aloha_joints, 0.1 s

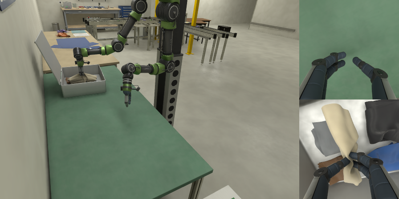R joints 10 26 62 -40 -91 -84, 594 -379 101, 0 0 -100, 26 97 0, 0, tips 0 -5 141, 12 8 145, -12 8 145. L joints 9 -11 114 -31 -76 -129, 419 332 137, 0 0 -100, 50 87 0, 16, tips 0 17 146, 12 -16 147, -12 -16 147. Torso joints 758. Base. Camera 812 1345 817, -42 -75 -51, -88 46 4
[0.163, -0.200, 1.986, -0.539, -1.331, -2.249, 0.13, 0.000, 0.017, 0.146, 0.012, -0.016, 0.147, -0.012, -0.016, 0.147, 0.168, 0.445, 1.086, -0.691, -1.595, -1.473, 0.00, 0.000, -0.005, 0.141, 0.012, 0.008, 0.145, -0.012, 0.008, 0.145, 0.758, 0.000, 0.000, 0.000]

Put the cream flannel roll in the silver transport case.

[0.164, -0.200, 1.986, -0.539, -1.330, -2.249, 0.13, 0.000, 0.017, 0.146, 0.012, -0.016, 0.147, -0.012, -0.016, 0.147, 0.142, 0.448, 1.053, -0.689, -1.588, -1.434, 0.00, 0.000, 0.009, 0.133, 0.012, -0.006, 0.138, -0.012, -0.006, 0.137, 0.758, 0.000, 0.000, 0.000]
